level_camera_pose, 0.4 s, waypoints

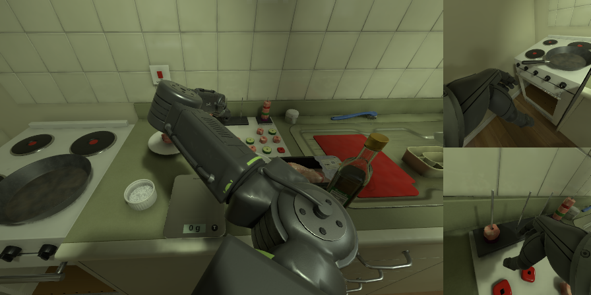R -17 439 730, -29 91 30, 72 0 69, 33, tips 13 8 104, 13 70 106, 5 37 56, -8 34 50, -18 34 45. L -500 287 -119, 17 88 44, 93 0 -37, 72, tips 13 3 104, 18 -82 105, 4 -82 105, -11 -82 102, -23 -83 89. Base. Head -58 40. Camera 498, 0 64 77, 100 0 0
R496610432471591530572500569033t500500500i500500500m500500500r500500500l500500500 L375572220517588544593500463072t500500500i500500500m500500500r500500500l500500500 B500500500 E500500

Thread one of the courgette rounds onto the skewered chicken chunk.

R530610407472591529572501569037t500497500i500503499m500500506r500500505l501499505 Lm500499500
